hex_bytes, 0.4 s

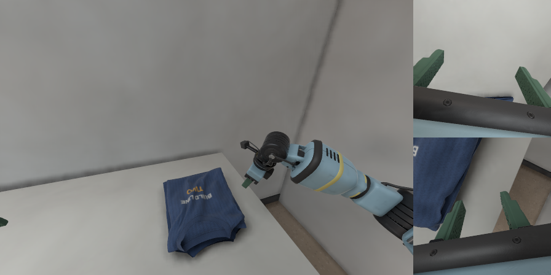R 168 396 437, -16 92 36, 60 -20 77, 54. L -431 312 138, -7 97 25, -30 -26 92, 110. Base. Head -17 26. Camera 1349, 0 43 90, 100 0 0

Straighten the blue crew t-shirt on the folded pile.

AB87C192078C855B64A25800800800800800800011800800800800800
